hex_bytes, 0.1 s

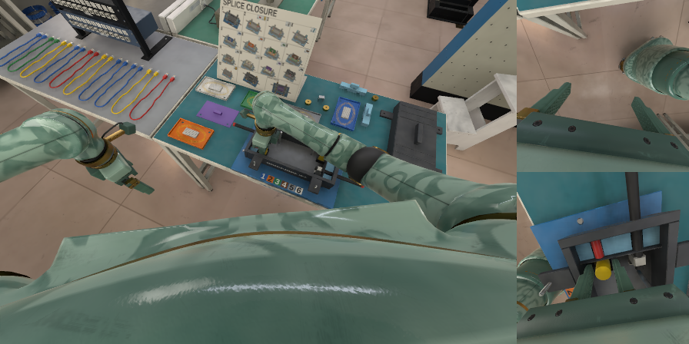R 23 563 346, 0 100 1, 40 0 91, 34. L -354 468 191, 1 100 0, 72 -1 -69, 110. Base. Camera 613, 0 92 40, 100 0 0

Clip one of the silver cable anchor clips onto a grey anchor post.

8028027C8800800800AFB800800800800800800000800800800
